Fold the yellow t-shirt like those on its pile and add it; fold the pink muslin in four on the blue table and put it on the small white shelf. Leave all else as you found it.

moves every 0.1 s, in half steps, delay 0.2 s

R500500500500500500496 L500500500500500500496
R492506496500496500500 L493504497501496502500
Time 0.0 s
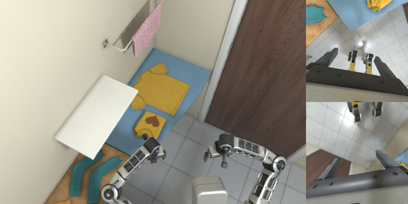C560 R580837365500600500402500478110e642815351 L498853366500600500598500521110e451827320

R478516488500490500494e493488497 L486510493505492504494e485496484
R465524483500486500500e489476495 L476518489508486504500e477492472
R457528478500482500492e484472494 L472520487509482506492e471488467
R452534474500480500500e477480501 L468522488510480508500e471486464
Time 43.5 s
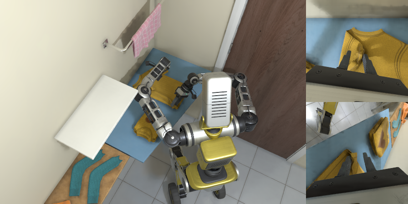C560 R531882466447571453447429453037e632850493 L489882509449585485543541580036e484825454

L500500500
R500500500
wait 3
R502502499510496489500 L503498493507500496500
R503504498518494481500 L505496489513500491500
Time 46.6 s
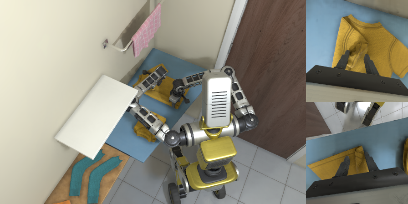C560 R536885471500600500440500420046e607824486 L494885506470594516548500588044e468827440

R507502510 L511500521
R508502512 L511500521
R508504512 L511502521
R508504512 L510502519
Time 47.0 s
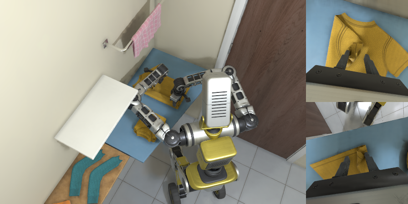C560 R537885473500600500440500420046e608824487 L496885510470594516548500588044e471827444

R506502513 L510500519
R506502513 L510500519
R507502514 L511500521
R509502513 L511500521
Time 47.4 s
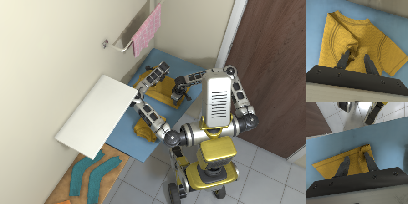C560 R539886476500600500440500420046e610825488 L499885515470594516548500588044e474827447

R510502515 L511502521
R508502516 L510502519
R508502516 L510502519
R507500514 L512502518
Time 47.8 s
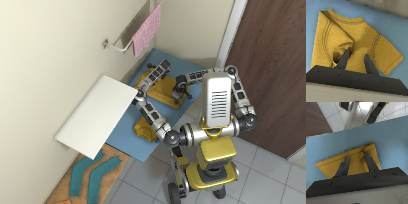C560 R541886479500600500440500420046e612825489 L501885520470594516548500588044e478828450

R508500516 L510502519
R508500516 L509500518
R510500515500502500500 L508498516501502502500
R509496513 L510496515502504503500
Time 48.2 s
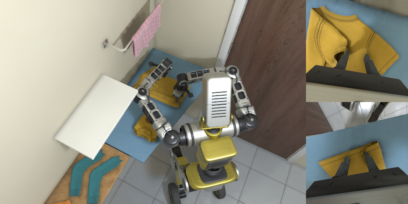C560 R542887483500600500440500420046e614826489 L504886524470594516548500588044e482828454

R510492515500504500500 L509492513502506503500
R510488515500506500500 L510488512502506503500
R510484515500506500500 L512484511503506505500
R510480515500504500500 L514480510503506505500
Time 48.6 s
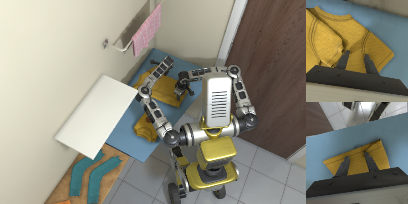C560 R545886486500600500439500421046e617826490 L506885527469593518550500587044e485828455

R512478514500504500500 L513478508503506505500
R512480514502506499500 L512480507502506503500
R505486508 L508488504501504502500
hold
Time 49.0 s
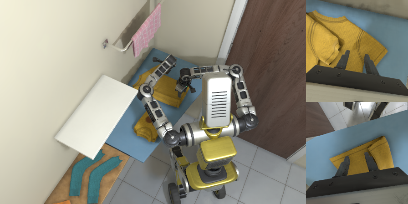C560 R546883489500600500436499423046e619824490 L508881529467592521553500585044e488826457

R500500500
hold
R501500502
R505500508500502500500 L501500509500504500500
R508500516500504500495e507496500 L500500519501510502500
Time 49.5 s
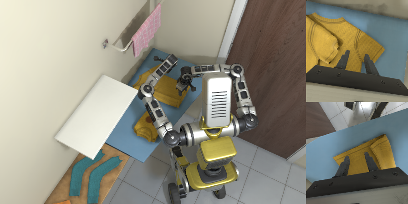C560 R548880490500600500435500424046e620823490 L509879530466591522555500583044e489826457

R513502523500506500500e510496501 L500500526501514502500
R512502526500506500500 L498502530501516502495
R513502527498506501500 L500502536501518502500
R513504527500508500490 L501502538501520502500
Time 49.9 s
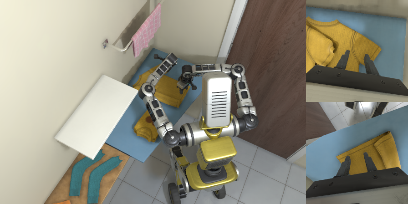C560 R550880494500600500432500426041e621823490 L509879534467591525561500579044e490826458

R515506526500510500500 L502502539503520501500
R514506525500510500500 L502504539503520501494
R513506523500508500500 L504506538501522502500
R511508521500508500500 L503506537501520502500
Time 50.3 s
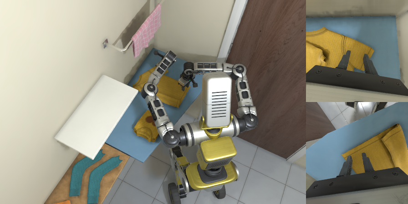C560 R552881500500600500428500431031e624824490 L509880542471590531572500569033e494828460

R509512518 L502508532503518501500
R507516514 L503514529503516501500
R505518511 L504520524501514502500
R504518507 L503524519500512500500
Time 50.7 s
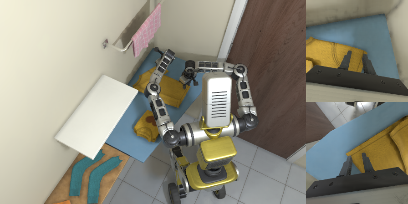C560 R555883504500600500425500434031e626825491 L510882549475590535581500558033e498831462

R502516503 L503522512500508500500
R501514502 L501516504
R500512500 L500510500
R500508500 L499508498
